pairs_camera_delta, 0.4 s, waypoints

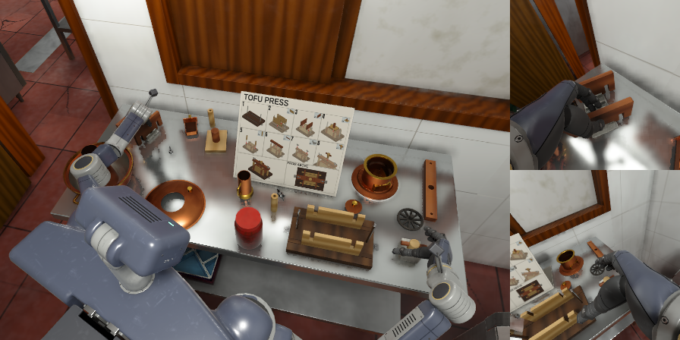R 429 192 997, -38 -12 92, 86 -42 31, 96, tips 15 -12 123, 21 106 124, 4 106 125, -13 107 122, -28 104 102. L -463 -200 1557, 20 31 93, 86 40 -32, 21, tips 15 -29 125, 24 -65 126, 7 -65 125, -10 -40 66, -21 -39 60. Base. Camera 1179, -2 -61 -79

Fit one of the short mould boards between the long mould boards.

R: position x=+0 y=+0 z=+0 rotation rx=+0.0 ry=+0.0 rz=+0.0 | L: position x=+0 y=+2 z=+3 grip=-8 thumb thumb_x=+0 thumb_y=-7 thumb_z=+0 index index_x=+0 index_y=+6 index_z=+0 middle middle_x=+0 middle_y=+5 middle_z=+0 ring ring_x=+0 ring_y=+0 ring_z=+0 little little_x=+0 little_y=+0 little_z=+0 | base forward=+0 left=+0 turn_left=+0.0
